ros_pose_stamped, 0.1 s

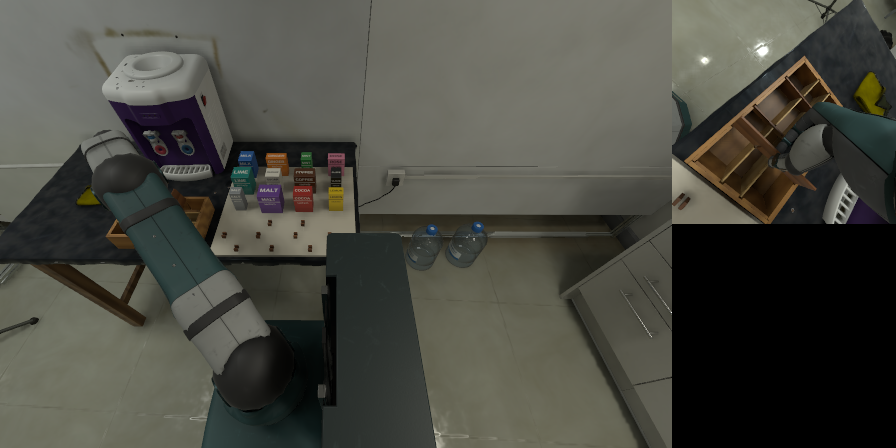R 466 -483 859, -57 -7 -82, 82 3 -57, 0, tips 15 32 125, 19 45 116, 5 46 114. Base. Head -90 52. Camera -60 98 1533, 0 -61 -79, -100 0 0
pose: {position: {x: 0.4656, y: -0.4833, z: 0.8589}, orientation: {x: -0.656, y: -0.692, z: 0.234, w: 0.191}}
gripper: {position: 0.0000}
thumb: {thumb_x: 0.0151, thumb_y: 0.0319, thumb_z: 0.1255}
index: {index_x: 0.0188, index_y: 0.0448, index_z: 0.1157}
middle: {middle_x: 0.0049, middle_y: 0.0456, middle_z: 0.1139}
base: {forward: 0.0000, left: 0.0000, turn_left: 0.000}
head: {pan: -1.570, tilt: 0.909}

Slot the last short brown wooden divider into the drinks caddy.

pose: {position: {x: 0.4596, y: -0.4824, z: 0.8548}, orientation: {x: -0.656, y: -0.692, z: 0.234, w: 0.191}}
thumb: {thumb_x: 0.0165, thumb_y: 0.0393, thumb_z: 0.1236}
index: {index_x: 0.0192, index_y: 0.0427, index_z: 0.1147}
middle: {middle_x: 0.0050, middle_y: 0.0436, middle_z: 0.1129}
base: {forward: -0.0002, left: 0.0000, turn_left: 0.000}
head: {pan: -1.567, tilt: 0.909}
